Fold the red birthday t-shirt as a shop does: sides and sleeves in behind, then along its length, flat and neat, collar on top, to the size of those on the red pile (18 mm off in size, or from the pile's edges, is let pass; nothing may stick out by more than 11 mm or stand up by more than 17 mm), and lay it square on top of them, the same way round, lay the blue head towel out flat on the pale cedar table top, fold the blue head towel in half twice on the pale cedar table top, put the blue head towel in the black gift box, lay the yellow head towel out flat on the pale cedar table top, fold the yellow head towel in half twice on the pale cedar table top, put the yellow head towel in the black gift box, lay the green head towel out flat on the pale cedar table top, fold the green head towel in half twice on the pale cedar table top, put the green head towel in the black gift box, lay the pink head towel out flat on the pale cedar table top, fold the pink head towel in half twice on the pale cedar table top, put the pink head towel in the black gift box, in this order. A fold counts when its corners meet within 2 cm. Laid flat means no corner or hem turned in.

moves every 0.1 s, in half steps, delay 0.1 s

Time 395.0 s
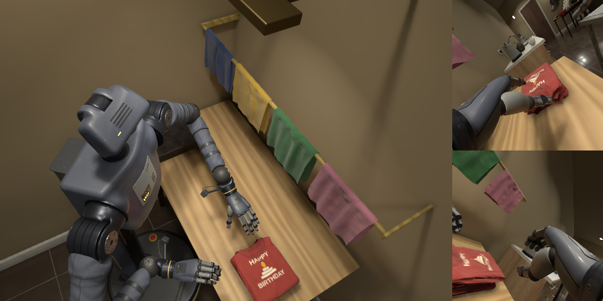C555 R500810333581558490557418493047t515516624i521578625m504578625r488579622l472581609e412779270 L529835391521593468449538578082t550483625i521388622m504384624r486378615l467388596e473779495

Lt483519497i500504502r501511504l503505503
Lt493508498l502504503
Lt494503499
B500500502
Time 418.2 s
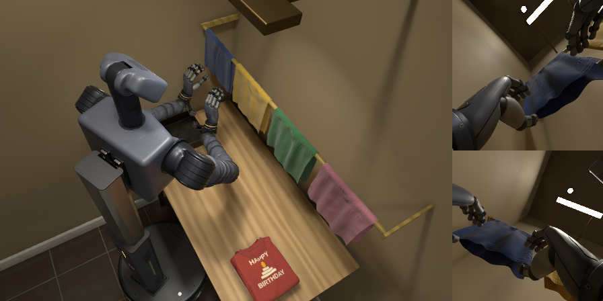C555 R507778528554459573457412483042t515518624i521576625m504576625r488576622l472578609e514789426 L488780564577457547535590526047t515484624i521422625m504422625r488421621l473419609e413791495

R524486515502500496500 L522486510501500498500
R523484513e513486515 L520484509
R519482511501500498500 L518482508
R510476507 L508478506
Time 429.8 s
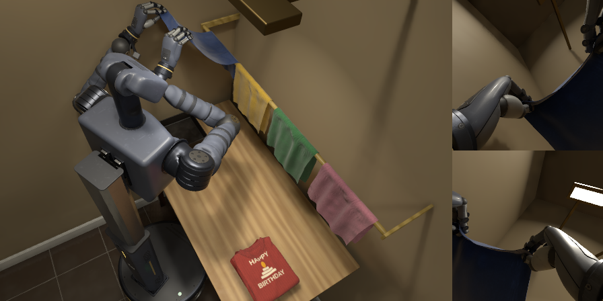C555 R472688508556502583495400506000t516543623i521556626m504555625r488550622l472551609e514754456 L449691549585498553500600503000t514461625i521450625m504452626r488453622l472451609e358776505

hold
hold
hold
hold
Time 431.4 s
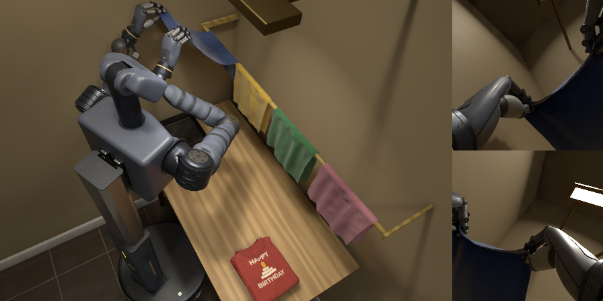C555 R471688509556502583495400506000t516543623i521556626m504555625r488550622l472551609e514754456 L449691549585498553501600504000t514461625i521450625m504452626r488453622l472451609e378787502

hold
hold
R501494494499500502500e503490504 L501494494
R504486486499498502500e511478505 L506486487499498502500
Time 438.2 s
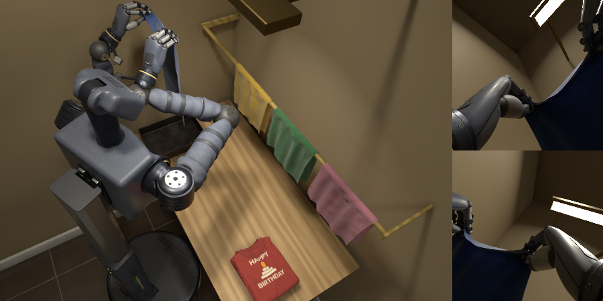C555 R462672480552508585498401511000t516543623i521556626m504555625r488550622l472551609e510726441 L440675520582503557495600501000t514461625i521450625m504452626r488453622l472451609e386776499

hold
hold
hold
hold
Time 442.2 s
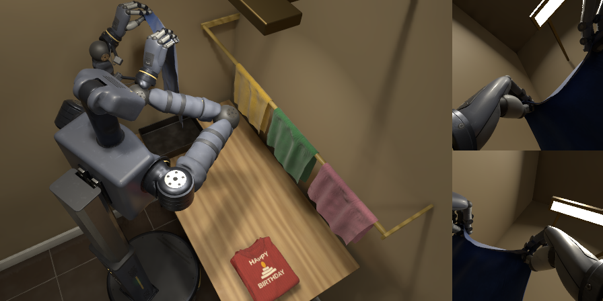C555 R462672480553508584498401511000t516543623i521556626m504555625r488550622l472551609e511726441 L441675520583503556495600501000t514461625i521450625m504452626r488453622l472451609e386776499

R504500497 B500500464
L506500496 B500500453
B500500444
R504500497 B500500436
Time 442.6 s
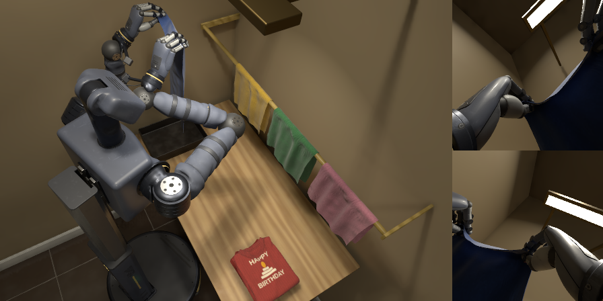C555 R475672473564508576499401511000t516543623i521556626m504555625r488550622l472551609e517726427 L459675515590503544495600502000t514461625i521450625m504452626r488453622l472451609e402776502

L503498499 B500500429
L501498498 B500500424
B500500422
Ri499489496 B500500421
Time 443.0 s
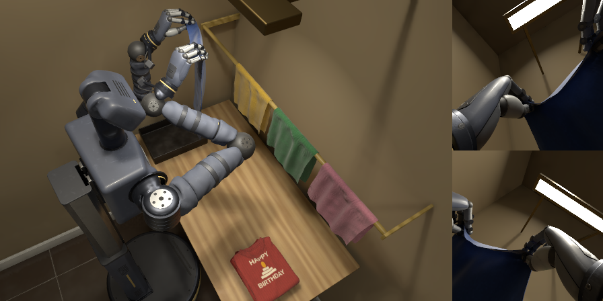C555 R490672460577508563501401511000t516543623i521556626m504555625r488550622l472551609e522726410 L483675505596503526496600503000t514461626i521450625m504452626r488453622l472451609e421776503

B500500421
R499498497 B500500423
B500500428
B500500435
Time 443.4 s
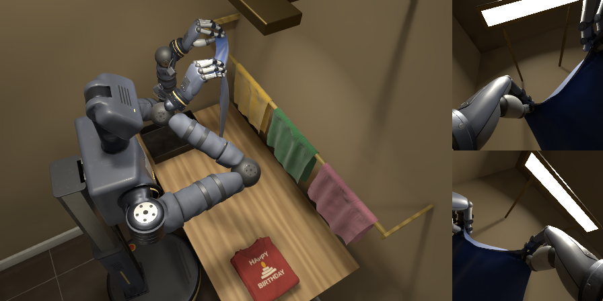C555 R506672439591508541504401510000t516543623i521556626m504555624r488550622l472551609e524726380 L510675484600503501497600504000t514461626i521450625m504452626r488453622l472451609e453776497

R497500501 B500500443
B500500453
B500500463
L496500503 B500500474
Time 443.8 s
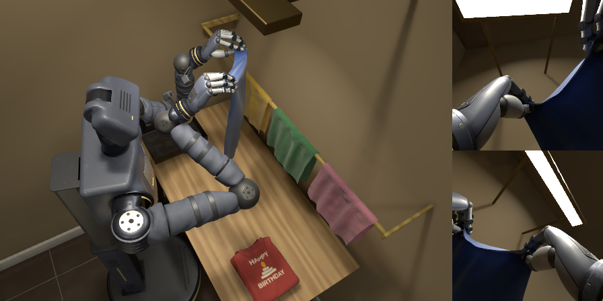C555 R512672425596508527506401509000t516543623i521556626m504555624r488550622l472551609e522726364 L523675469599503487497600504000t514461626i521451625m504452626r488453622l472451609e469776491

R498500504 B500500486
L498500504 B496500500
L498500504 B486500515
B472499530
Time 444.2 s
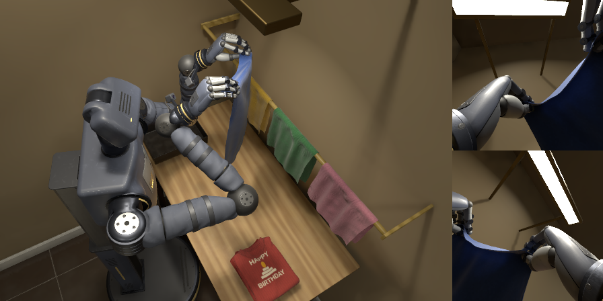C555 R512673424596508526506401509000t516543623i521556626m504555624r488550622l472551609e519726363 L523676468599504486497600504000t514461626i521451625m504452626r488453622l472451609e467776490

R483496503 L483496503 B459498544
B449497554
L474494499 B442497560
B439496561
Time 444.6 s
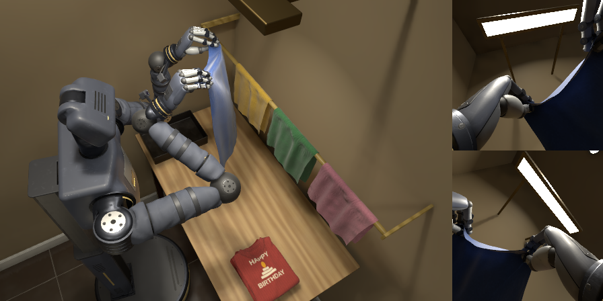C555 R488672433592508539505401510000t516543623i521556626m504555624r488550622l472551609e508726371 L494675478600503498497600504000t514461626i521450625m504452626r488453622l472451609e442776492

B441497559
B448497552
B458498543
B471499530
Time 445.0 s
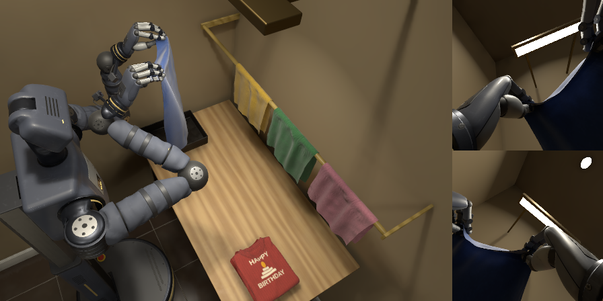C555 R452672438583508555502401511000t516543623i521556626m504555624r488550622l472551609e481726383 L449675483599503517496600503000t514461626i521450625m504452626r488453622l472451609e392776488

L513502501 B485499514
R514502502
hold
hold
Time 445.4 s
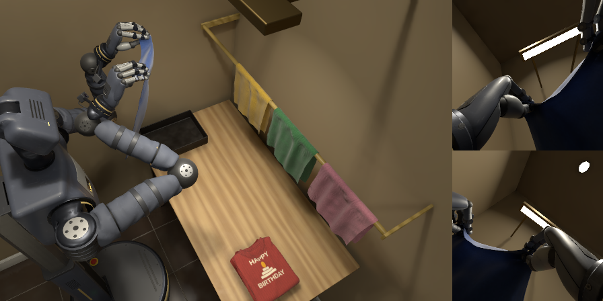C555 R449672438582508557502401511000t516543623i521556626m504555624r488550622l472551609e478726384 L445675483598503519496600503000t514461626i521450625m504452626r488453622l472451609e386776486

hold
R490498498
hold
hold
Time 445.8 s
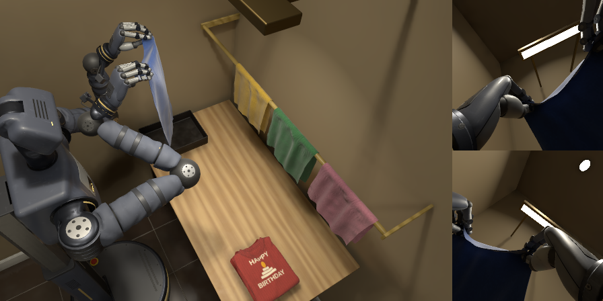C555 R448672438582508557502401511000t516543623i521556626m504555624r488550622l472551609e478726384 L444675483598503519496600503000t514461626i521450625m504452626r488453622l472451609e386776486

hold
hold
B500500500
hold
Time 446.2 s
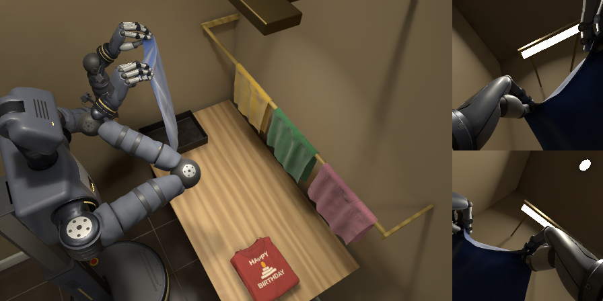C555 R449672439582508557502401511000t516543623i521556626m504555624r488550622l472551609e478726384 L445675484598503519496600503000t514461626i521450625m504452626r488453622l472451609e386776486

hold
hold
hold
hold
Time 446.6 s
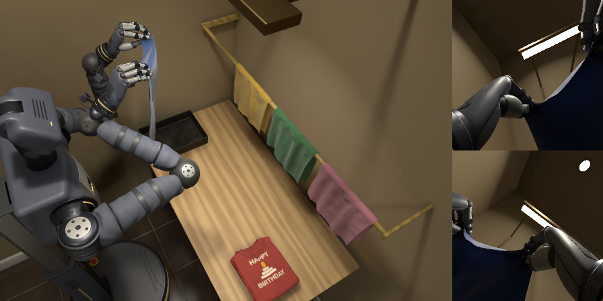C555 R449672439582508557502401511000t516543623i521556626m504555624r488550622l472551609e478726384 L444675484598503519496600503000t514461626i521450625m504452626r488453622l472451609e386776486

hold
hold
hold
hold
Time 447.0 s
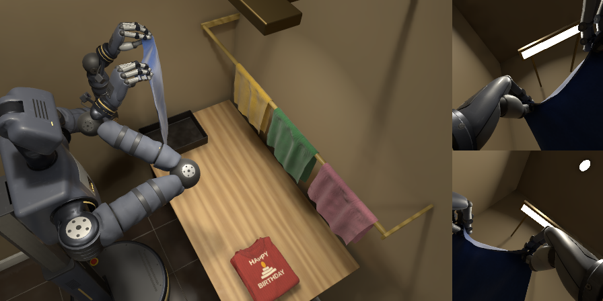C555 R449672439582508557502401511000t516543623i521556626m504555624r488550622l472551609e478726384 L444675484598503519496600503000t514461626i521450625m504452626r488453622l472451609e386776486

hold
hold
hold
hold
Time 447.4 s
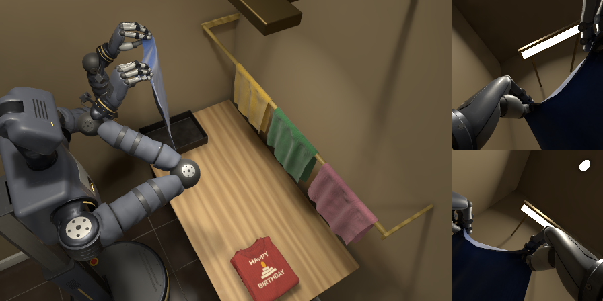C555 R449672439582508557502401511000t516543623i521556626m504555624r488550622l472551609e478726384 L445675484598503519496600503000t514461626i521450625m504452626r488453622l472451609e386776486

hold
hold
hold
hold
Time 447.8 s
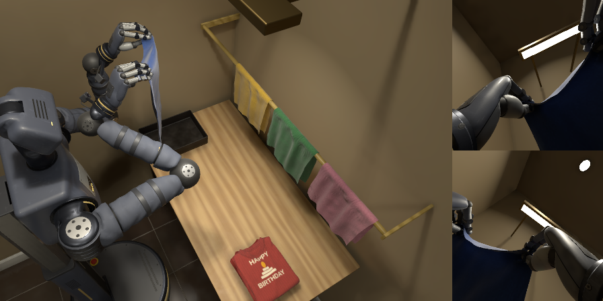C555 R449672439582508557502401511000t516543623i521556626m504555624r488550622l472551609e478726384 L444675484598503519496600503000t514461626i521450625m504452626r488453622l472451609e386776486

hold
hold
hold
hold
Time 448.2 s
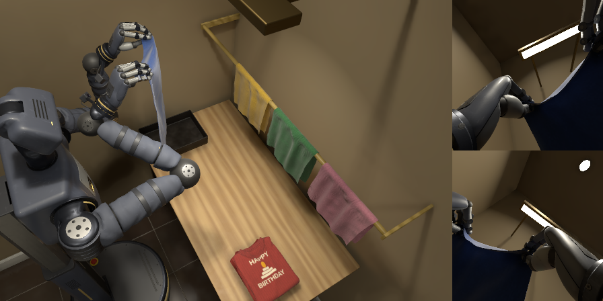C555 R449672439582508557502401511000t516543623i521556626m504555624r488550622l472551609e478726384 L445675484598503519496600503000t514461626i521450625m504452626r488453622l472451609e386776486

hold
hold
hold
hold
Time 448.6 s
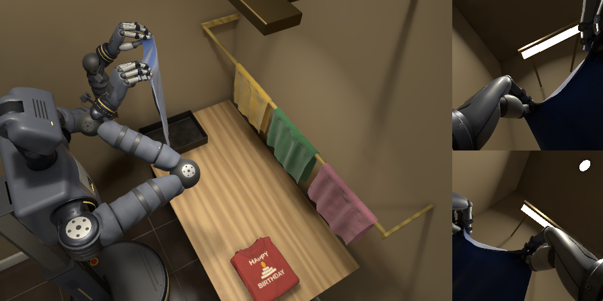C555 R449672439582508557502401511000t516543623i521556626m504555624r488550622l472551609e478726384 L445675484598503519496600503000t514461626i521450625m504452626r488453622l472451609e386776486

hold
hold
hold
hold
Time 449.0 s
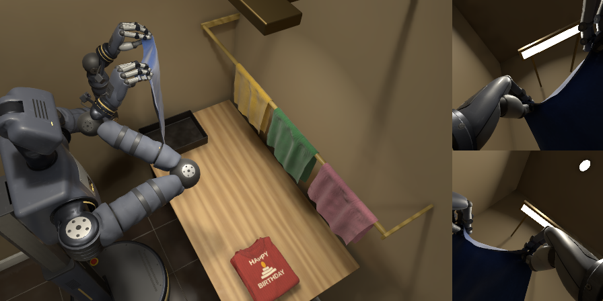C555 R449672439582508557502401511000t516543623i521556626m504555624r488550622l472551609e478726384 L445675484598503519496600503000t514461626i521450625m504452626r488453622l472451609e386776486

R505506498e506498492 L504504497
R512512497503500499500e516494479 L506510496
R522520495e521498470 L511518494499502497500
R530526492503500499500e522522466 L517524492499504497500
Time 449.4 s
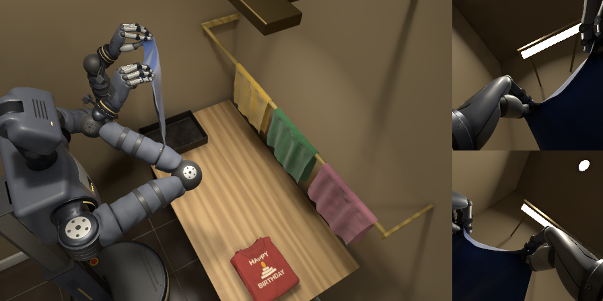C555 R451674438582507557502400510000t516543623i521556626m504555624r488550622l472551609e481726380 L446677483598503519497600503000t514461626i521450625m504452626r488453622l472451609e386779484

R535536492504502497500e521540464 L520530490500504496500
R537542491506502496500 L521536488500504496500
R537542491506502496500 L519538487499504497500
R538544489505500498500 L518538484499504497500
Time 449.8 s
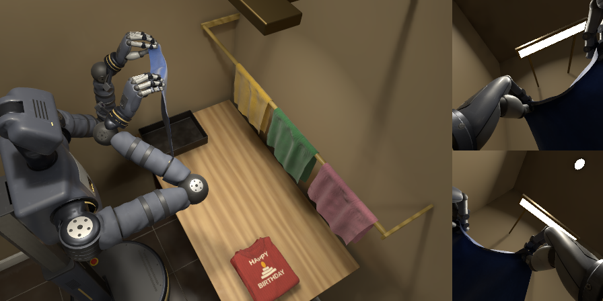C555 R459682436583503556499400506000t516543623i521556626m504555624r488550622l472551609e485734371 L450684481599500516499600503000t514461626i521450625m504452626r488453622l472451609e383786477

R535544487505500498500 L518538484498504495500
R533544487505502498500 L517540483500504496500
R531544486506502496500 L517540483499504497500
R528546487 L514540484499504497500
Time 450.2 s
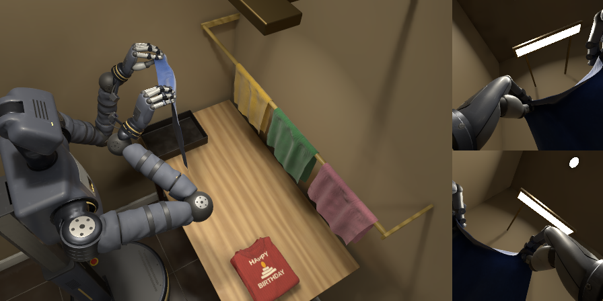C555 R465691434583500556498400502000t516543623i521556626m504555624r488550622l472551609e488741363 L453692477599498513502600502000t514461626i521450625m504452626r488453622l472451609e379791471

R526546486505500498500e510526450 L514542484500504496500
R524544482506502496500 L513542482500504496500
R520544481506502496500 L512542479498504495500
R516546481505502498500 L512544479
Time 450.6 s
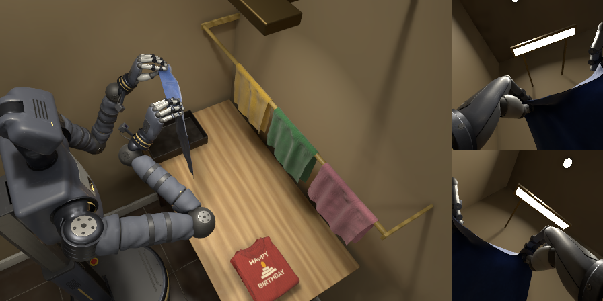C555 R471702430583495555495400498000t516543623i521556626m504555624r488550622l472551609e490748350 L457702473599494510506600501000t514461626i521450625m504452626r488453622l472451609e371797463

R515546478504498497500 L512544479499502497500
R514546475501496498500 L508544477501500498500
R512548475500496500500 L507546475501496498500
R510548474501494498500e499514446 L506546472
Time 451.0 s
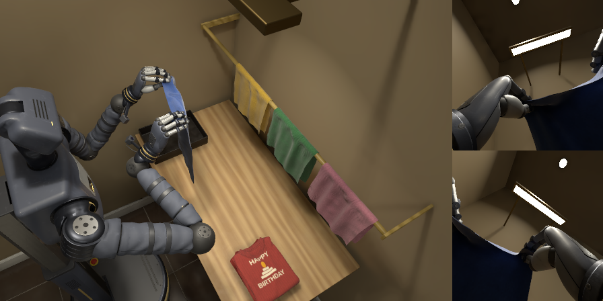C555 R474712425582493557494400496000t516543623i521556626m504555624r488550622l472551609e490754339 L459711468599492511508600501000t514461626i521450625m504452626r488453622l472451609e363801457

R513548473501494498500e498508442 L505546471500496500500
R513548473501494498500e496510443 L503548470500496500500
R510548474502494501500e494512446 L501550470501496498500
R510548474502494501500 L501550470501496498500
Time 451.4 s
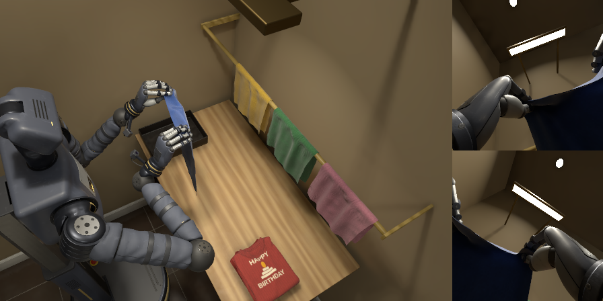C555 R477722420579491560493400495000t516543623i521556626m504555624r488550622l472551609e489756327 L460722462599492514508600501000t514461626i521450625m504452626r488453622l472451609e356803449

R509548476501494498500 L498550471501496498500
R507550477501494498500 L498550471500496500500
R506550478501494498500 L497550472500496500500
R505550480500496500500 L496550476501496498500
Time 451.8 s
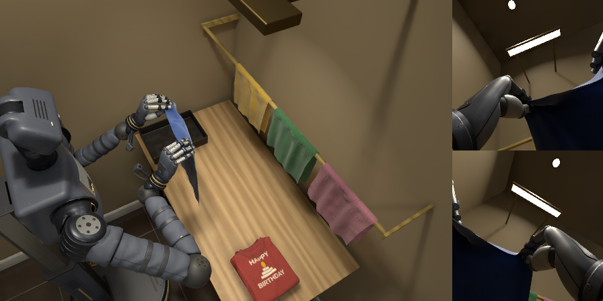C555 R478731415577490563493400493000t516543623i521556626m504555624r488550622l472551609e487758319 L459731457598491517509600502000t514461626i521450625m504452626r488453622l472451609e350804443

R504550482500496500500e491504472 L494550480500496500500
R500548485500496500500 L491550481
R496548485499496502500 L490550480499498502500
R492550483 L490550480499498502500
